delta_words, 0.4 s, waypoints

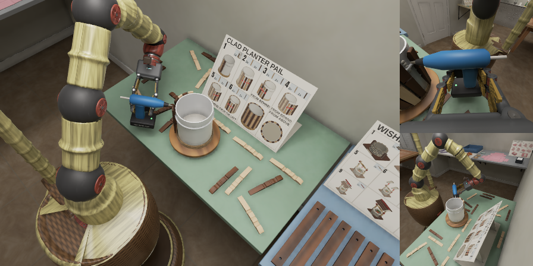R -216 846 671, -16 49 -86, -98 -17 9, 53. Base. Camera 1001, 0 83 55, 100 0 0

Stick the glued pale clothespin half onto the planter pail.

R right 4 near 1 ccw 1 close 6
